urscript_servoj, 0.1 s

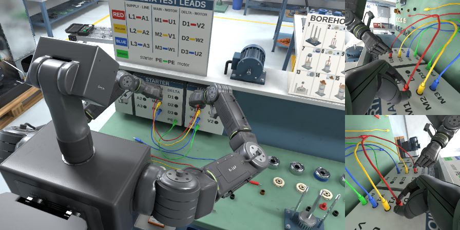R joints 66 32 -56 75 80 -56 -73, 676 -115 209, 60 0 -80, -1 100 -1, 7, tips 12 25 105, 15 52 106, 5 37 59, -8 35 51, -18 33 46. L joints 51 19 -33 81 56 -64 -73, 673 75 209, 69 1 -73, -1 100 0, 7, tips 13 -25 104, 13 -53 105, 5 -36 58, -8 -34 51, -18 -34 47. Torso joints 802. Base. Camera -260 -311 889, 75 25 -61, 33 -94 2
servoj([1.1478, 0.5503, -0.9703, 1.3109, 1.4044, -0.9811, -1.2662]) # right
rq_move(234) # right
set_thumb([0.012, 0.025, 0.105]) # right
set_index([0.015, 0.052, 0.106]) # right
set_middle([0.005, 0.037, 0.059]) # right
set_ring([-0.008, 0.035, 0.051]) # right
set_little([-0.018, 0.033, 0.046]) # right
servoj([0.8983, 0.3309, -0.5812, 1.4207, 0.9835, -1.1139, -1.2809]) # left
rq_move(233) # left
set_thumb([0.013, -0.025, 0.104]) # left
set_index([0.013, -0.053, 0.105]) # left
set_middle([0.005, -0.036, 0.058]) # left
set_ring([-0.008, -0.034, 0.051]) # left
set_little([-0.018, -0.034, 0.047]) # left
set_torso([0.802])
set_base([0.000, 0.000, 0.0000])

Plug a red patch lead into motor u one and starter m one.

servoj([1.0760, 0.6135, -0.9645, 1.4502, 1.3125, -0.8543, -1.2454]) # right
set_index([0.014, 0.053, 0.106]) # right
set_middle([0.005, 0.037, 0.062]) # right
set_ring([-0.008, 0.033, 0.054]) # right
set_little([-0.018, 0.033, 0.047]) # right
servoj([0.8642, 0.3470, -0.5809, 1.4747, 0.9597, -1.0859, -1.2751]) # left
set_middle([0.005, -0.036, 0.061]) # left
set_ring([-0.008, -0.034, 0.053]) # left
set_little([-0.017, -0.032, 0.048]) # left
set_base([0.000, 0.000, -0.0001])
